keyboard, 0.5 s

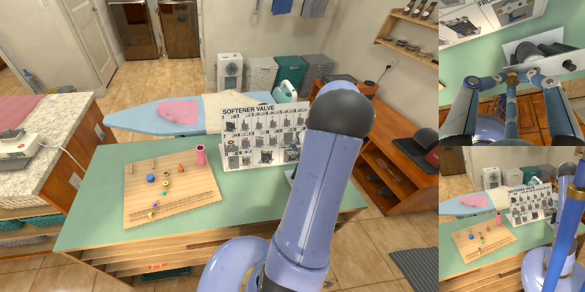R 339 589 504, -1 100 -1, 79 0 -61, 18, tips 0 -17 145, 16 10 144, -14 7 144. Base. Camera 750, 0 72 69, 100 0 0

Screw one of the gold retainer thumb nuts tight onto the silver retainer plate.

> e23 x4
